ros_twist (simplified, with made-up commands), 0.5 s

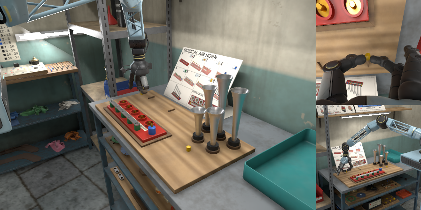R 753 444 68, 1 0 -100, 15 99 0, 8, tips 0 -18 158, 30 105 172, 0 14 160, -30 103 173. Base. Camera 210 -593 523, 48 77 -42, 84 -54 -4

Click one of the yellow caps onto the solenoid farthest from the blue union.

twist: {linear: {x: -0.203, y: -0.018, z: 0.077}, angular: {x: 0.00, y: 0.01, z: 0.00}}
gripper: {position: 0.000}
thumb: {thumb_x: 0.000, thumb_y: 0.000, thumb_z: 0.000}
index: {index_x: 0.000, index_y: -0.013, index_z: 0.006}
middle: {middle_x: 0.000, middle_y: 0.000, middle_z: 0.000}
ring: {ring_x: 0.000, ring_y: -0.001, ring_z: 0.002}
cmd_vel: {linear: {x: 0.000, y: 0.000}, angular: {z: 0.000}}
